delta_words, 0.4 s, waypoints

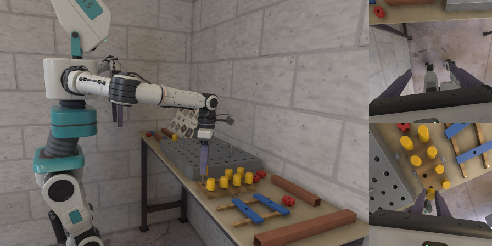R 86 345 841, -1 100 0, -20 0 -98, 29. L -373 268 1310, 0 100 0, 48 0 -88, 128. Base. Camera 424, 1 19 98, 100 -3 0

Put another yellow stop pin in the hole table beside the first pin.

R left 25 up 35 away 69 close 29 L right 0 B500500500
